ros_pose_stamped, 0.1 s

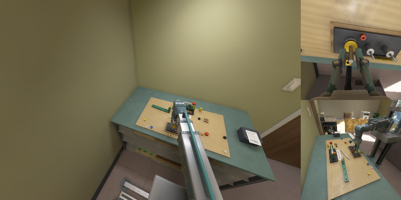R 568 194 95, 0 0 -100, 19 -98 0, 21. Base. Camera 32 201 844, 68 27 -69, 37 -93 0
pose: {position: {x: 0.5682, y: 0.1940, z: 0.0953}, orientation: {x: 0.996, y: 0.093, z: -0.002, w: 0.002}}
gripper: {position: 0.0213}
base: {forward: 0.0000, left: 0.0000, turn_left: 0.000}

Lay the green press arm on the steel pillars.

pose: {position: {x: 0.5682, y: 0.1940, z: 0.0972}, orientation: {x: 0.996, y: 0.094, z: -0.002, w: 0.002}}
base: {forward: 0.0000, left: -0.0002, turn_left: 0.000}
